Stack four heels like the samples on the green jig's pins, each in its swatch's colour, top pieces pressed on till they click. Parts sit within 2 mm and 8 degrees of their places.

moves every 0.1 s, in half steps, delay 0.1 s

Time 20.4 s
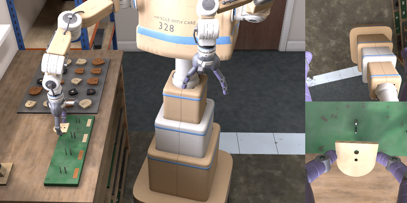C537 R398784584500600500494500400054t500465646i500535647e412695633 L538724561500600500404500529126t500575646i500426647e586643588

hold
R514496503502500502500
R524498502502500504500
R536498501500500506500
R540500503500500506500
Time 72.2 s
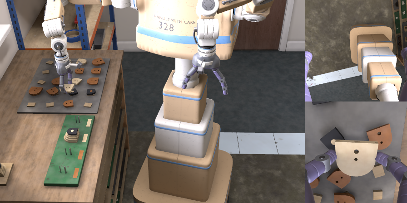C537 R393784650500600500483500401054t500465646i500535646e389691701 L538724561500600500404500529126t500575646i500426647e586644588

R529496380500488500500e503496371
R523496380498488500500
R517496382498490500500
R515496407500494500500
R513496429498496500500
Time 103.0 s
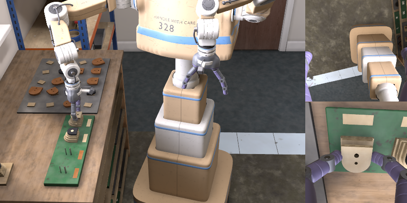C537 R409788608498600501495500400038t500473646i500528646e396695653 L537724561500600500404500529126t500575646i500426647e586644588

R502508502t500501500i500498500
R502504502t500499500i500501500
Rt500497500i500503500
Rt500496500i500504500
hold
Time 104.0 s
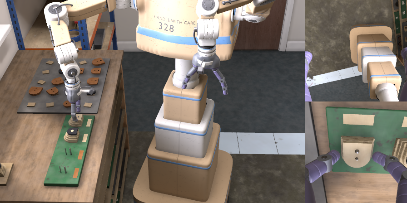C537 R408787609498600500495500400047t500468646i500531647e395694654 L538724561500600500404500529126t500575646i500426647e586644588

R453484592500474500500
R446492604502470498500
R446496608502468498500
R454496612500468498500
R479498616500470500500
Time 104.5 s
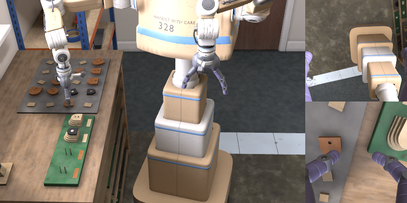C537 R396784632499600500519500402047t500468646i500531647e388692679 L537724561500600500404500529126t500575646i500426647e586644588

R503500618502470500500
R516512607502472498500
R517524589502478498500
R509530564502486500500
R501526534500494500500
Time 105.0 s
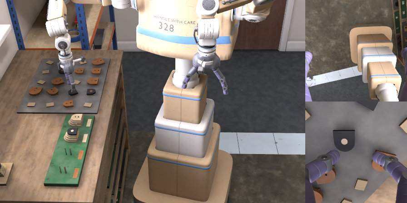C537 R395787661500600500543500410047t500468646i500531647e390691707 L538724561500600500404500529126t500575646i500426647e586644588

R499516516
hold
hold
hold
hold
R502508500
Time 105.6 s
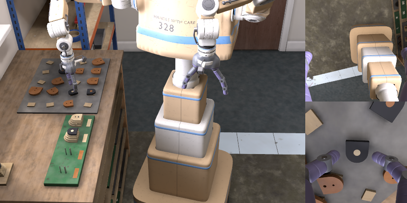C537 R395791665500600500545500411047t500468646i500531647e391691709 L538724561500600500404500529126t500575646i500426647e586644588

R502522500
R502526500
R502522500t500505500i500495500
R502514500
R502506500i500495500
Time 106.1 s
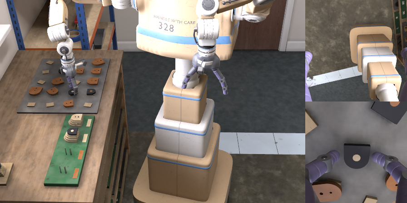C537 R395797665500600500545500411045t500469646i500530647e390692706 L537724561500600500404500529126t500575646i500426647e586644588

Rt500505500i500495500
R504498502i500495500
Rt500501500i500497500
R502494502t500504499i500493498
R502480502t500505498i500491497
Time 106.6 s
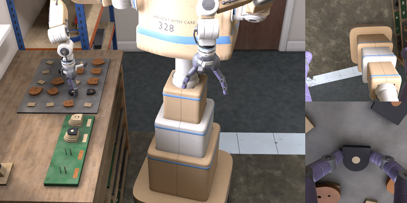C537 R395798664500600500545500411036t500473646i500526647e390692706 L538724561500600500404500529126t500575646i500426647e586644588

R504460498500502500500t500507498i500490497
R511440481500508500500i500491498
R519430456500516500500
R532450421500526500500
R544476390500534500500e479502375
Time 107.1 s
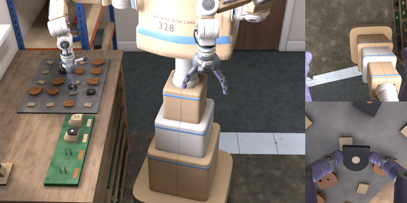C537 R397787660500600500540500408034t500474646i500525647e390691706 L538724561500600500404500529126t500575646i500426647e586644588

R549492374502536500500e489498352
R547494370500536502500e503498353
R529498374500536500500e518504364
R505498375498534500500e525502384
R488498397498528500500
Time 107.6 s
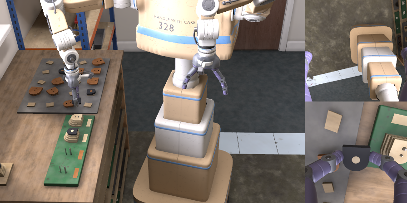C537 R406784625500600501506501400034t500474646i500525647e389691672 L538724561500600500404500529126t500575646i500426647e586644588

R478496423498518500500
R480494449498508500500
R488496469
R495498486
R500498496
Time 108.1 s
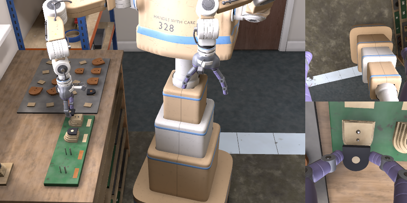C537 R402784608500600500495500400034t500474646i500525647e394692656 L537724561500600500404500529126t500575646i500426647e586644588

hold
R502496502
R504496502
R510496501
R520498503
R530502502498500502500
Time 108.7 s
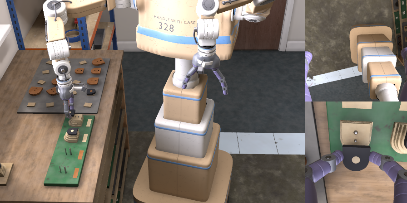C537 R403784608500600500495500400034t500474646i500525647e394692656 L538724561500600500404500529126t500575646i500426647e586644588

R534504501
R530506502
R520508503
R510508501
R504508502
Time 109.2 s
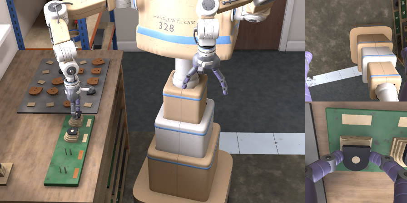C537 R409786608499600499495499400034t500474646i500525647e395693654 L538724561500600500404500529126t500575646i500426647e586644588

R502506502
R502506502
hold
hold
hold
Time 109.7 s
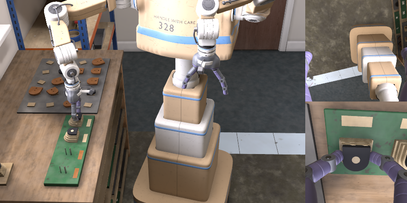C537 R409789608499600499495499400034t500474646i500525647e396695654 L538724561500600500404500529126t500575646i500426647e586644588

Rt500503499i500495499
R502496502t500500499i500499500
Rt500498500i500502500
R502494502t500496500i500504500
R498484502
R494476502502502500500t500504501i500494500
R496480502t500504501i500494500
R500486502500500500500t500505500
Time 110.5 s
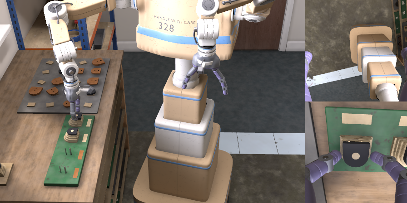C537 R408787608499600499495499400042t500470646i500529647e395693654 L537724561500600500404500529126t500575646i500426647e586644588

Rt500506500i500494500
R502492502t500506500i500494500
Rt500505500i500494500
R502494502t500506500i500494500
Rt500506500i500494500
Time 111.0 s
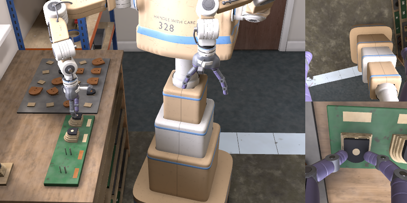C537 R408785608499600500494500400023t500479646i500519647e395693655 L538724561500600500404500529126t500575646i500426647e586644588

Rt500506500i500494500
R504496502t500506500i500494500
Rt500506500i500494500
Rt500506500i500494500
R502498502t500506500i500494500
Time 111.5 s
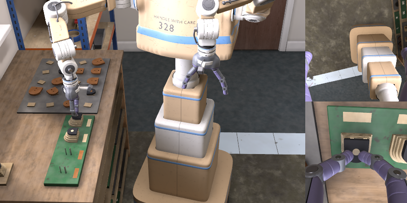C537 R408784608499600500494500400005t500489646i500510647e395692655 L538724561500600500404500529126t500575646i500426647e586644588

R502500502t500508497i500488495
R502502502t500522488i500468480
R502504502t500526484i500463474
R502504502t500520488i500470481
R502506500t500513493i500480489
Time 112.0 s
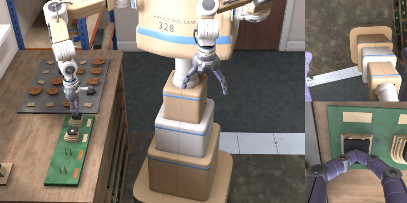C537 R408786608499600500494500400000t500495646i500505646e395693655 L538724561500600500404500529126t500575646i500426647e586644588

R502510502t500524484i500465474
R502514502t500534473i500453456
R502520502
R502524502t500534474
R502524504t500534475
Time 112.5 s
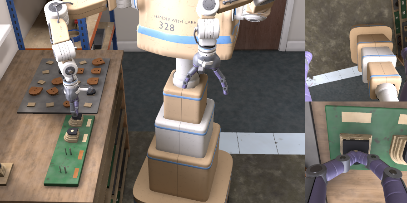C537 R408786608499600499494499400000t500495644i500504645e395694654 L538724561500600500404500529126t500575646i500426647e585644588

R502526504i500453458
hold
hold
R502514504t500530479i500457464
R502504504t500510493i500480486e502496494
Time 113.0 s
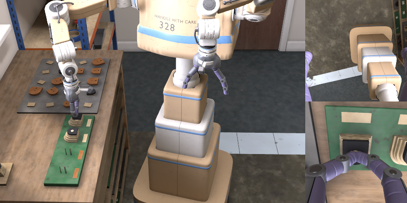C537 R408786608499600500494499400000t500495644i500504645e395694654 L538724561500600500404500529126t500575646i500426647e585644588

R502498504t500485501i500513500
R502492506t500476502i500526502
R502488506t500477503
Rt500484502i500518502
R504492502t500495500
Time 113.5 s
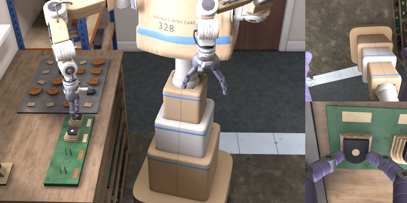C537 R408785608499600500494500400036t500472646i500525647e395692654 L537724561500600500404500529126t500575646i500426647e586644588

hold
hold
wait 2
R502498502
R502500502
R502502502
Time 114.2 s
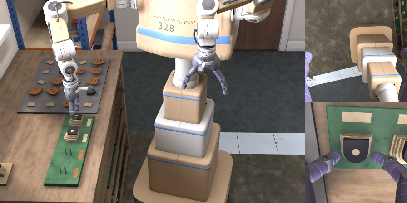C537 R408785608499600500494500400043t500470646i500529647e395692654 L538724561500600500404500529126t500575646i500426647e586644588

R502504502
R502508502t500505500i500495500
R502510502
R502510502i500495500
R502504502i500495500
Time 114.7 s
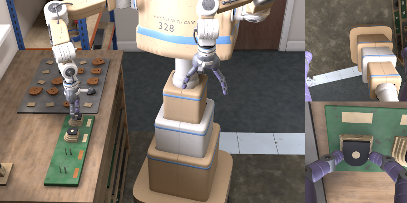C537 R408788608500600500494500400036t500474646i500526647e395693654 L538724561500600500404500529126t500575646i500426647e586644588

Rt500503499i500496499
Rt500504499i500495499
hold
Ri500495499
hold
R502494502
R502492502
R504490502
R504488502
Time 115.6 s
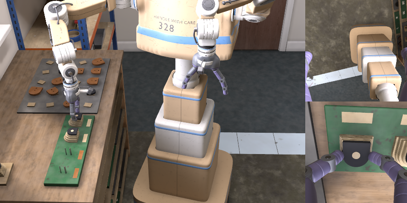C537 R408788608500600500494500400035t500474646i500526647e395694654 L537724561500600500404500529126t500575646i500426647e586644588

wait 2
Rt500503500i500495499
hold
Rt500502500i500497499
R502496502t500500499i500499500
R502492504t500499500i500501500
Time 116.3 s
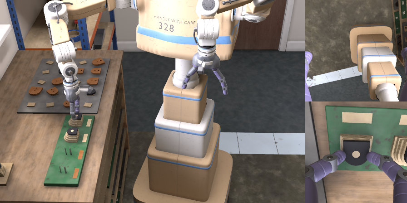C537 R408787608499600500494500400030t500477646i500523646e395693654 L538724561500600500404500529126t500575646i500426647e586644588

R501484514t500497500i500503500
R500480530t500495500i500505500
R501484564500496500500t500485500i500515500
R501490596500490500500t500485500i500516500
R499496616500486500500
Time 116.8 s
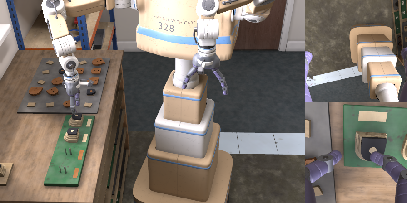C537 R408784617499600499496499400048t500467646i500532647e392692661 L538724561500600500404500529126t500575646i500426647e586644588

R497498627502484500500
R498498631502484500500
R499496628502484500500i500501500
R500496632502482500500
R500498630502482500500
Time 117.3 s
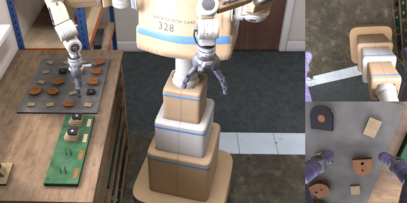C537 R407784651499600499511500401065t500459646i500541646e388692691 L538724561500600500404500529126t500575646i500426647e586644588

R498498631500482500500
R499496628500484500500e556490638 Le494502498
R506496630502484500500e572492637
R513498627502482500500e590488626
R522498629502482500500e605482617
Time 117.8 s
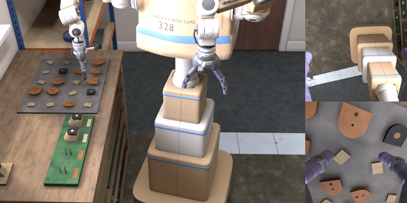C537 R407784681499600499525500403065t500459646i500541646e401689728 L538724561500600500404500529126t500575646i500426647e586644588

R529498626500482500500e620472603
R539498623500482500500e616446578
R543500621500482500500e604426550
R538510609500486500500e570428521
R531524594500490500500e528442500
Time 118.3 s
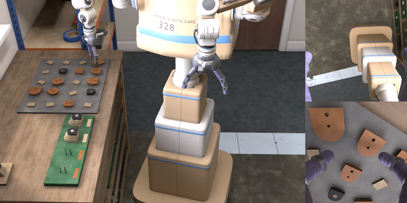C537 R416785717500600499542499409065t500459646i500541646e431678752 L538724561500600500404500529126t500575646i500426647e585644588

R519530571502494502500e502470494
R509528541e492494497
R503516520e490502497
hold
R504498500
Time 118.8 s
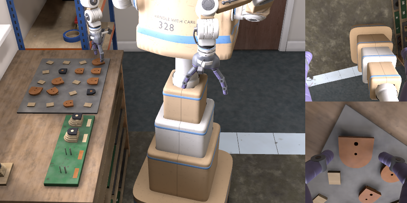C537 R420791730500600500545500411065t500459646i500541646e433671752 L537724561500600500404500529126t500575646i500426647e585644588

hold
R502500500
R500510500e488506497
R500520500e471510490
R500526498498498500500e467514488
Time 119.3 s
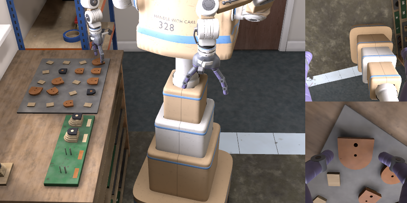C537 R420793730500600500545500411065t500459646i500541646e432672752 L538724561500600500404500529126t500575646i500426647e585644588

R500522500t500505500i500495500e477518492
R500514500500500500500
R502506502i500495500
R504502502t500505500i500495500
Ri500495500
